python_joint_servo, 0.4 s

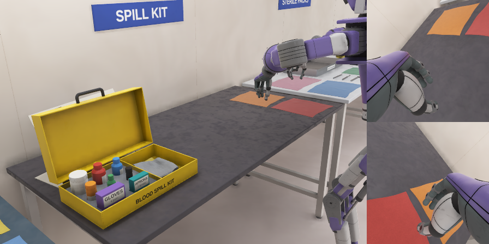R joints 91 74 -85 117 71 -45 14, 457 -234 173, 0 0 -100, 83 56 0, 36, tips 15 21 124, 24 72 125, 6 72 125, -10 40 66. L joints 104 74 -103 129 55 -45 37, 419 206 168, 0 0 -100, -87 50 0, 36, tips 14 -21 124, 24 -72 125, 6 -72 125, -10 -40 66. Torso joints 482. Base. Camera -401 1664 649, 64 -69 -35, -74 -67 -4
right.servo_j([1.586, 1.285, -1.487, 2.051, 1.232, -0.778, 0.251])
right.gripper.move(0.036)
right.move_thumb(0.015, 0.021, 0.124)
right.move_index(0.024, 0.072, 0.125)
right.move_middle(0.006, 0.072, 0.125)
right.move_ring(-0.010, 0.040, 0.066)
left.servo_j([1.815, 1.300, -1.804, 2.247, 0.956, -0.780, 0.650])
left.gripper.move(0.036)
left.move_thumb(0.014, -0.021, 0.124)
left.move_index(0.024, -0.072, 0.125)
left.move_middle(0.006, -0.072, 0.125)
left.move_ring(-0.010, -0.040, 0.066)
torso.move(0.482)
base.move(0.000, 0.000, 0.000)

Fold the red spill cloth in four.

right.gripper.move(0.035)
left.move_thumb(0.015, -0.021, 0.124)
base.move(0.000, -0.064, 0.002)
